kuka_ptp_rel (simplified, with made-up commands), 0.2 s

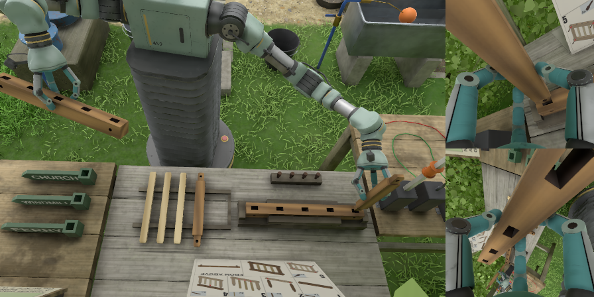R joints 120 56 -88 124 127 -98 -71, 462 -207 1171, 46 20 -87, -89 19 -42, 44, tips 0 -36 147, 23 14 145, -22 14 145. L joints 3 55 36 63 103 -55 54, 487 761 954, 94 13 -33, 14 -99 0, 38, tips 0 33 146, 19 -15 144, -20 -15 144. Torso joints 366. Base. Camera 930 322 1849, -51 -7 -86, -18 98 3

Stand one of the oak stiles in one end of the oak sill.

R: GRIP(28.9)
L: PTP_REL {A1 0.10, A2 -0.53, A3 0.29, A4 -0.28, A5 0.16, A6 0.12, A7 -1.02}
L: GRIP(23.4)
